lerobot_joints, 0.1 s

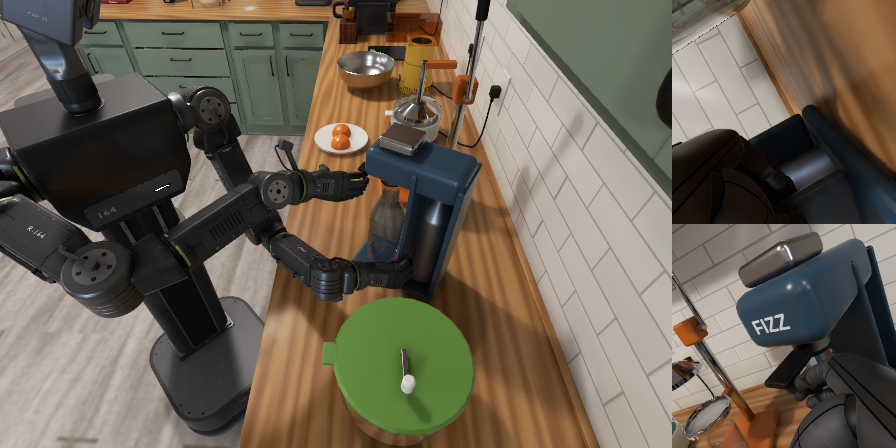R joints 80 -13 -87 82 -126 26 -77, 363 372 262, -49 77 -40, 85 53 -2, 81, tips 13 -10 103, 15 89 104, 3 90 105, -11 90 102, -24 88 86. L joints 19 4 -3 89 -67 -76 -11, 537 398 70, -25 92 -29, -96 -26 -2, 6, tips 13 -28 104, 18 -46 105, 5 -47 105, -10 -47 102, -22 -48 91. Torso joints 811. Camera 840 -68 764, -52 46 -72, 67 75 -1
{"right_j1.pos": 80.4, "right_j2.pos": -12.9, "right_j3.pos": -86.6, "right_j4.pos": 81.9, "right_j5.pos": -125.6, "right_j6.pos": 26.1, "right_j7.pos": -77.0, "right_grip.pos": 100, "right_thumb_x.pos": 12.6, "right_thumb_y.pos": -10.4, "right_thumb_z.pos": 103.3, "right_index_x.pos": 14.8, "right_index_y.pos": 88.5, "right_index_z.pos": 104.2, "right_middle_x.pos": 3.2, "right_middle_y.pos": 89.7, "right_middle_z.pos": 105.2, "right_ring_x.pos": -10.5, "right_ring_y.pos": 89.9, "right_ring_z.pos": 102.2, "right_little_x.pos": -23.6, "right_little_y.pos": 87.9, "right_little_z.pos": 85.7, "left_j1.pos": 18.8, "left_j2.pos": 3.5, "left_j3.pos": -3.4, "left_j4.pos": 88.8, "left_j5.pos": -66.9, "left_j6.pos": -75.6, "left_j7.pos": -10.6, "left_grip.pos": 7, "left_thumb_x.pos": 12.6, "left_thumb_y.pos": -28.0, "left_thumb_z.pos": 104.2, "left_index_x.pos": 17.9, "left_index_y.pos": -45.8, "left_index_z.pos": 105.4, "left_middle_x.pos": 5.4, "left_middle_y.pos": -46.6, "left_middle_z.pos": 105.1, "left_ring_x.pos": -10.0, "left_ring_y.pos": -47.2, "left_ring_z.pos": 102.2, "left_little_x.pos": -22.4, "left_little_y.pos": -47.7, "left_little_z.pos": 91.3, "t1.pos": 810.6}

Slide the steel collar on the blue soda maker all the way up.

{"right_j1.pos": 79.2, "right_j2.pos": -11.6, "right_j3.pos": -87.0, "right_j4.pos": 83.1, "right_j5.pos": -127.5, "right_j6.pos": 25.3, "right_j7.pos": -77.1, "right_grip.pos": 100, "right_thumb_x.pos": 12.5, "right_thumb_y.pos": -10.3, "right_thumb_z.pos": 103.3, "right_index_x.pos": 24.8, "right_index_y.pos": 92.5, "right_index_z.pos": 103.2, "right_middle_x.pos": 3.3, "right_middle_y.pos": 89.6, "right_middle_z.pos": 105.3, "right_ring_x.pos": -10.6, "right_ring_y.pos": 89.9, "right_ring_z.pos": 102.2, "right_little_x.pos": -23.6, "right_little_y.pos": 87.8, "right_little_z.pos": 85.8, "left_j1.pos": 18.9, "left_j2.pos": 3.6, "left_j3.pos": -3.3, "left_j4.pos": 88.6, "left_j5.pos": -66.7, "left_j6.pos": -75.5, "left_j7.pos": -10.6, "left_grip.pos": 0, "left_thumb_x.pos": 20.1, "left_thumb_y.pos": -68.9, "left_thumb_z.pos": 77.4, "left_index_x.pos": 16.0, "left_index_y.pos": -23.8, "left_index_z.pos": 93.4, "left_middle_x.pos": 4.2, "left_middle_y.pos": -33.6, "left_middle_z.pos": 97.9, "left_ring_x.pos": -9.7, "left_ring_y.pos": -41.2, "left_ring_z.pos": 99.5, "left_little_x.pos": -21.1, "left_little_y.pos": -45.2, "left_little_z.pos": 90.8, "t1.pos": 810.8}
